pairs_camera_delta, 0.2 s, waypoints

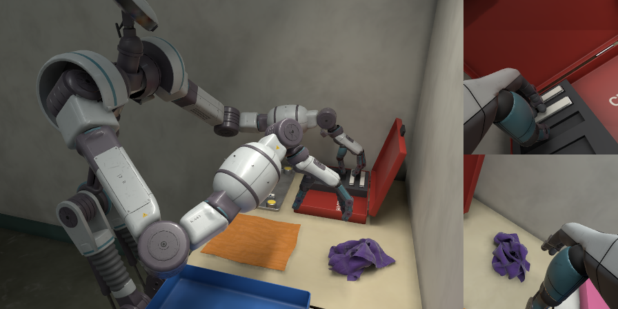R 260 158 1166, 0 92 38, 94 12 -31, 119, tips 21 -14 152, 30 130 154, 6 130 155. L 512 72 1737, 1 93 38, -94 -12 32, 24, tips 21 -36 153, 30 -80 155, 6 -80 154. Base. Camera 802, 0 -92 -38

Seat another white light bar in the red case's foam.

R: position x=+1 y=-1 z=+0 | L: position x=+1 y=+8 z=+4 rotation rx=-0.1 ry=+0.1 rz=-0.3 grip=+1 thumb thumb_x=+0 thumb_y=-1 thumb_z=+0 index index_x=-1 index_y=+0 index_z=+0 middle middle_x=+0 middle_y=+1 middle_z=+0 | base forward=+0 left=+0 turn_left=+0.0
